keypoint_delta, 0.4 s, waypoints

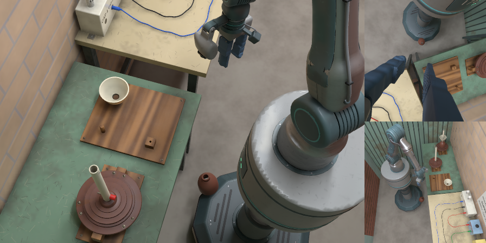R 156 1019 694, -3 98 -18, -76 -14 -64, 41. Camera 2063, 3 90 44, 100 -3 0

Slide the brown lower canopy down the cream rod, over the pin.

R568558543490494439466485489
